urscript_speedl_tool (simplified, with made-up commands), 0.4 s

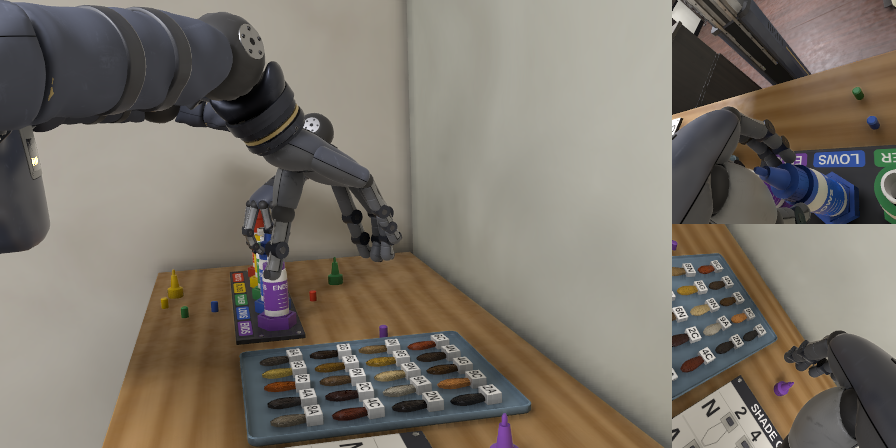R -20 158 684, 0 100 0, 81 0 59, 96, tips 15 -12 123, 21 106 124, 4 106 125, -13 107 122, -28 104 102. L -133 261 1259, 0 100 0, 77 0 64, 37, tips 16 -21 125, 23 -73 126, 6 -73 125, -10 -41 59, -22 -41 54. Base. Camera 395, -1 18 98, 100 5 0

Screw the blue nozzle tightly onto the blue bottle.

right: speedl(in_tool([0.000, 0.000, 0.000, 0.00, 0.00, 0.00]), a=5)
right: rq_move(0)
right: set_thumb([0.000, 0.000, 0.000])
right: set_index([0.000, 0.000, 0.000])
right: set_middle([0.000, 0.000, 0.000])
right: set_ring([0.000, 0.000, 0.000])
right: set_little([0.000, 0.000, 0.000])
left: speedl(in_tool([0.000, 0.000, -0.002, 0.00, 0.00, -1.99]), a=5)
left: rq_move(155)
left: set_thumb([0.000, 0.000, 0.000])
left: set_index([0.000, 0.000, 0.000])
left: set_middle([0.000, 0.000, 0.000])
left: set_ring([0.000, 0.000, 0.008])
left: set_little([-0.001, 0.000, 0.006])
set_base([0.000, 0.000, 0.000])
